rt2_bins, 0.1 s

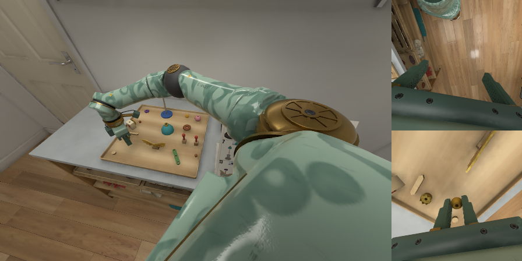R 589 -187 62, -1 0 -100, -96 27 1, 21. L 350 264 326, 0 0 -100, 0 100 0, 110. Base. Head -55 48. Camera 111 -64 553, 38 -55 -74, -82 -57 0

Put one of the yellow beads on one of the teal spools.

0 127 128 137 128 128 128 219 128 128 128 128 128 128 0 128 128 128 128 128
